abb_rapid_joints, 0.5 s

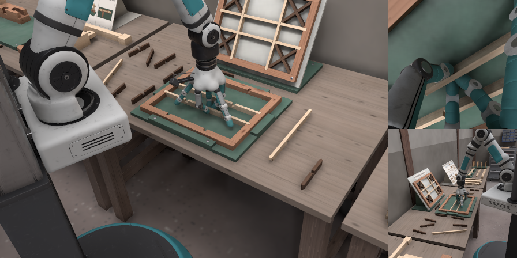R joints -8 30 127 1 24 -15, 459 62 29, -1 1 -100, 92 39 0, 5, tips 0 -11 145, 100 -32 140, 6 8 146, -6 8 146, -100 -33 140. Torso joints 622. Base. Camera -15 -822 769, 33 70 -63, 87 -48 -8
MoveAbsJ [-8.4,29.5,127.1,1.0,23.6,-15.2], vmax, fine, tool0;
g_MoveTo 4.9;
Set_thumb [0.0,-10.9,145.5];
Set_index [99.7,-32.1,140.2];
Set_middle [6.2,8.3,146.2];
Set_ring [-5.8,8.3,146.3];
Set_little [-99.7,-32.6,140.1];
Set_torso [621.7];
Set_base [0.0,0.0,0.0];

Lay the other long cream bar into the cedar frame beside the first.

g_MoveTo 7.9;
Set_thumb [0.0,-11.9,145.5];
Set_index [100.0,-32.2,140.2];
Set_middle [6.6,9.6,146.4];
Set_ring [-6.0,9.6,146.5];
Set_little [-100.2,-32.7,140.1];
